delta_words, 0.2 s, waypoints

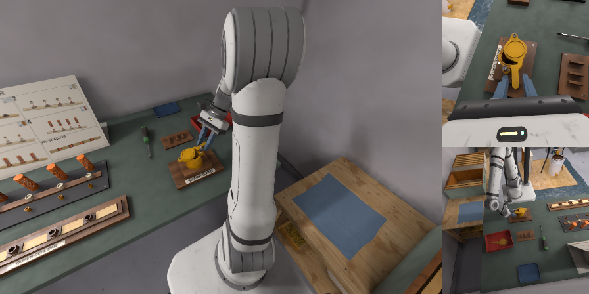R -69 478 455, -42 80 -43, -72 0 70, 30. Camera 562, 0 73 68, 100 0 0

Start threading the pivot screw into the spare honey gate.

R right 4 up 23 away 4 tipaway 0 close 6
